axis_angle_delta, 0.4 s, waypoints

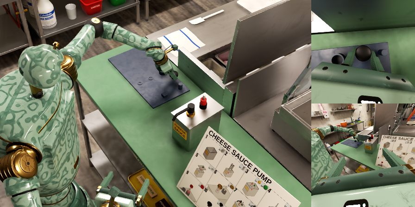R 436 -248 351, 17 97 -19, 98 -16 11, 110. L 479 591 50, 44 20 -88, 41 -91 -1, 42. Base. Camera 641 -960 1450, -11 69 -72, 99 15 -1

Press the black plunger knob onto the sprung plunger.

right position: 0.0 0.0 0.0
left position: 4.6 -11.2 9.4; rotation: 0.02 0.00 -1.00 11.2; gripper: 3.2
base: 0.0 0.0 0.0
